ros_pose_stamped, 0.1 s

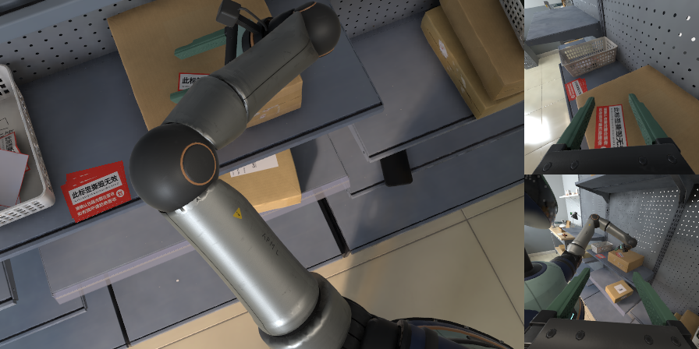R 285 -63 682, -5 98 -21, 100 5 0, 80. L 328 567 487, -29 78 -56, 94 35 0, 63. Camera 5 281 1245, 28 14 -95, 39 -92 -2
right_pose: {position: {x: 0.2853, y: -0.0629, z: 0.6821}, orientation: {x: -0.536, y: -0.564, z: -0.431, w: 0.457}}
right_gripper: {position: 0.0800}
left_pose: {position: {x: 0.3277, y: 0.5668, z: 0.4873}, orientation: {x: -0.503, y: -0.725, z: -0.267, w: 0.388}}
left_gripper: {position: 0.0634}

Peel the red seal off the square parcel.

left_pose: {position: {x: 0.3254, y: 0.5652, z: 0.4815}, orientation: {x: -0.503, y: -0.730, z: -0.259, w: 0.383}}
